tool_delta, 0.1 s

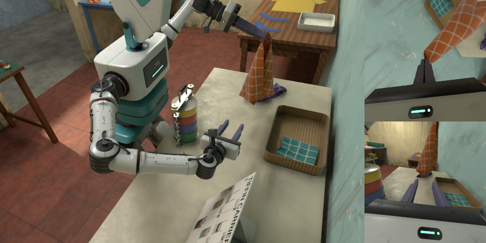R 154 663 707, 47 17 86, 88 0 -48, 47. L 275 414 937, 85 42 -31, -12 75 65, 2. Base. Camera 855, -4 66 75, 100 6 0

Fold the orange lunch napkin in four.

R500500500500500500500 L499499501491500515498 B500500500
